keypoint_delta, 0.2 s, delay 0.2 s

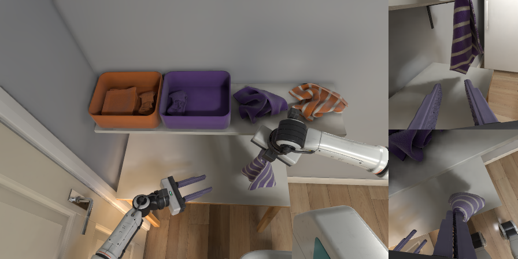R 160 800 370, -8 97 25, 80 21 -56, 3. L -40 986 342, 85 33 40, 42 0 -91, 43. Base. Camera 1923, -7 86 51, 100 8 0

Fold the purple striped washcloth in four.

R498500501496497508495501494 L502501494502498498503498499 B500500500
